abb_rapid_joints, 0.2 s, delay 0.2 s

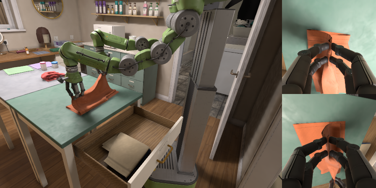R joints -12 20 59 25 136 145 -19, 560 -39 278, -18 19 -96, -90 37 24, 0, tips 18 -10 146, 18 6 147, -18 7 147, -18 -9 147. L joints 5 36 18 54 128 137 -79, 635 244 230, -1 0 -100, 92 -38 -1, 0, tips 19 8 146, 18 -6 147, -18 -8 146, -18 7 147. Torso joints 758. Base. Camera 212 992 653, 6 -89 -45, -99 -9 5
T_ROB_R: MoveAbsJ [-11.8,19.8,59.3,25.2,136.1,145.3,-18.8], vmax, fine, tool0;
T_ROB_R: g_MoveTo 0.3;
T_ROB_R: Set_thumb [18.5,-10.3,145.9];
T_ROB_R: Set_index [18.4,6.0,147.3];
T_ROB_R: Set_middle [-18.4,7.3,146.9];
T_ROB_R: Set_ring [-18.4,-9.3,147.1];
T_ROB_L: MoveAbsJ [4.6,35.6,17.5,54.0,128.0,136.9,-79.0], vmax, fine, tool0;
T_ROB_L: g_MoveTo 0.0;
T_ROB_L: Set_thumb [18.5,8.4,146.1];
T_ROB_L: Set_index [18.4,-6.4,146.9];
T_ROB_L: Set_middle [-18.4,-8.2,146.0];
T_ROB_L: Set_ring [-18.4,7.5,146.7];
Set_torso [758.2];
Set_base [0.0,0.0,0.0];

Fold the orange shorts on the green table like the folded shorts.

T_ROB_R: MoveAbsJ [-9.5,31.0,44.4,22.3,141.8,138.6,-18.2], vmax, fine, tool0;
T_ROB_R: g_MoveTo 0.0;
T_ROB_R: Set_thumb [18.4,20.6,126.4];
T_ROB_R: Set_index [18.4,-37.3,112.5];
T_ROB_R: Set_middle [-18.4,-36.4,113.1];
T_ROB_R: Set_ring [-18.4,36.3,112.5];
T_ROB_L: MoveAbsJ [3.1,43.5,10.1,47.1,131.9,129.1,-71.3], vmax, fine, tool0;
T_ROB_L: Set_thumb [18.5,-23.0,125.8];
T_ROB_L: Set_index [18.4,37.2,112.3];
T_ROB_L: Set_middle [-18.4,33.0,114.9];
T_ROB_L: Set_ring [-18.4,-35.4,113.7];
Set_base [0.1,0.0,0.0];
